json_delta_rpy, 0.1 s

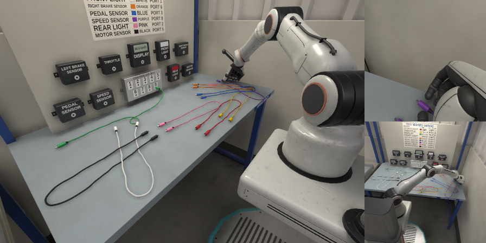R 682 -655 1, 51 3 -86, 6 -100 0, 15, tips 24 41 155, 24 92 157, 9 61 105, -14 57 94, -30 56 84. Base. Camera 85 503 422, 57 -64 -52, -76 -65 -2

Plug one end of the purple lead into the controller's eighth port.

{"arm": {"position": {"x": 0.3, "y": -0.4, "z": -1.1}}}
